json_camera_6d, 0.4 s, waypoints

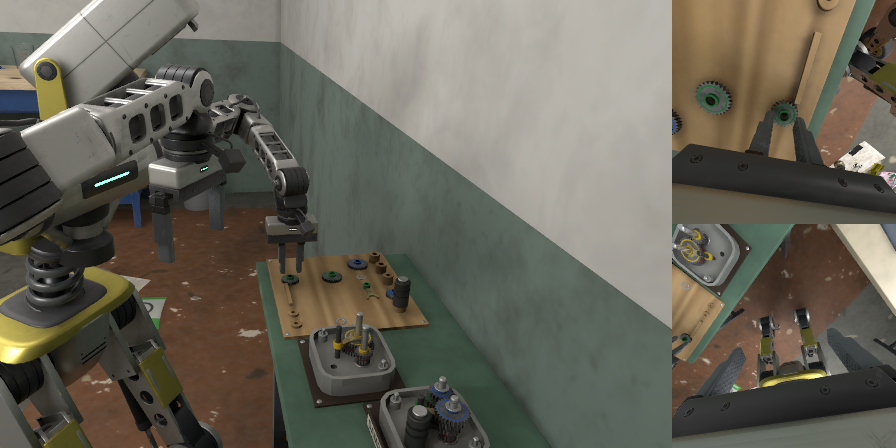R -206 18 761, -5 91 40, -37 36 -86, 110. L -105 99 1214, -5 92 40, -97 4 -23, 27. Base. Camera 621, 5 -91 -40
{"right": {"position": [-0.206, 0.018, 0.761], "rotation": [0.928, 0.194, -0.318, -0.369, 0.356, -0.859], "gripper": 0.110}, "left": {"position": [-0.105, 0.099, 1.214], "rotation": [0.226, 0.401, -0.888, -0.973, 0.044, -0.227], "gripper": 0.027}, "base": [0.000, 0.000, 0.000]}

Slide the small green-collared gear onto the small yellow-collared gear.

{"right": {"position": [-0.206, 0.018, 0.761], "rotation": [0.928, 0.194, -0.318, -0.369, 0.356, -0.859], "gripper": 0.110}, "left": {"position": [-0.105, 0.114, 1.220], "rotation": [0.226, 0.401, -0.888, -0.973, 0.044, -0.228], "gripper": 0.027}, "base": [0.000, 0.000, 0.000]}
